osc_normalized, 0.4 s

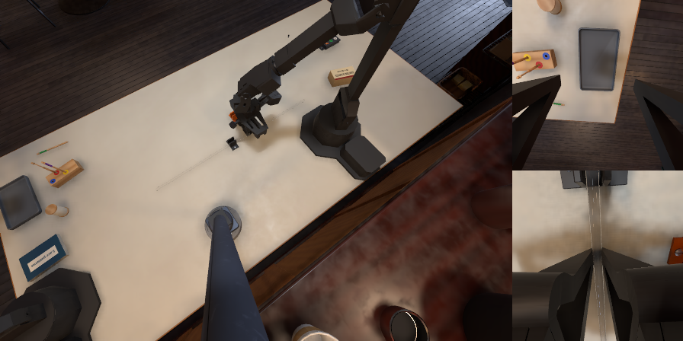R 214 -232 813, -1 0 -100, 100 0 -1, 6. L 394 470 998, -1 1 -100, -3 100 1, 66. Camera -114 -32 1442, 30 -21 -93, -57 -82 0

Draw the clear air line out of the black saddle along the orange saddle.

[-0.008, -0.013, 0.007, -0.011, 0.007, -0.002, 0.92, 0.000, 0.000, 0.000, 0.000, 0.000, 0.000, -1.00]
